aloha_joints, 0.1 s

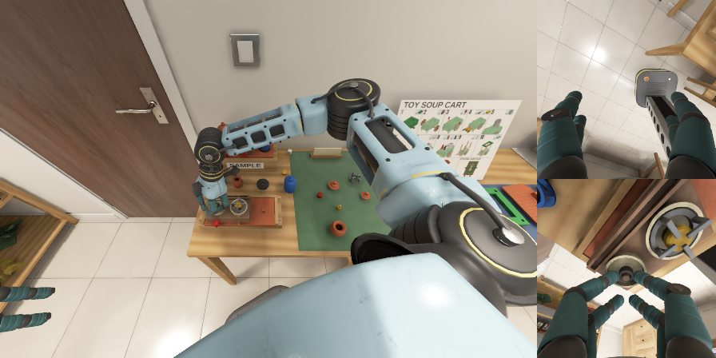R joints 92 27 -105 98 -80 62 51, 435 -5 98, -7 27 -96, -96 -28 -1, 16, tips 19 -17 131, 19 16 131, -19 11 129, -19 -11 129. L joints 141 98 -117 139 -76 110 -45, 292 331 258, 0 0 -100, 0 -100 0, 112, tips 19 66 131, 19 -66 131, -19 -66 131, -19 66 131. Torso joints 700. Base. Head -28 53. Camera 119 -34 590, 53 -29 -80, -47 -88 0
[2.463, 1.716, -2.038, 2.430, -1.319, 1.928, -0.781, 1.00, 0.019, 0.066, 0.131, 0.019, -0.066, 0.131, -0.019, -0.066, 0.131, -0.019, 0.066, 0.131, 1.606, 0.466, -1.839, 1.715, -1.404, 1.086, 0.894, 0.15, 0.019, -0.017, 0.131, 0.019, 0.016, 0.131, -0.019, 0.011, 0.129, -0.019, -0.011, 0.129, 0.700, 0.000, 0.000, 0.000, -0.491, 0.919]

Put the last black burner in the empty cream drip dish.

[2.463, 1.716, -2.038, 2.430, -1.319, 1.928, -0.781, 1.00, 0.019, 0.066, 0.131, 0.019, -0.066, 0.131, -0.019, -0.066, 0.131, -0.019, 0.066, 0.131, 1.611, 0.467, -1.835, 1.716, -1.399, 1.092, 0.894, 0.18, 0.019, -0.020, 0.131, 0.019, 0.019, 0.131, -0.019, 0.014, 0.129, -0.019, -0.014, 0.129, 0.700, 0.000, 0.000, 0.000, -0.491, 0.918]
